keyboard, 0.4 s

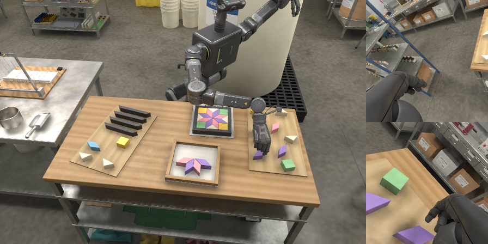R 376 1035 902, 0 100 0, 17 0 -99, 28, tips 15 17 124, 15 76 125, 6 43 74, -10 40 66, -22 39 59. L 588 649 1614, 0 100 0, -67 0 74, 96, tips 15 12 123, 21 -106 124, 4 -106 125, -13 -107 122, -28 -104 102. Base. Camera 1100, -1 69 73, 100 1 0

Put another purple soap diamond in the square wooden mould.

R> a2 x1
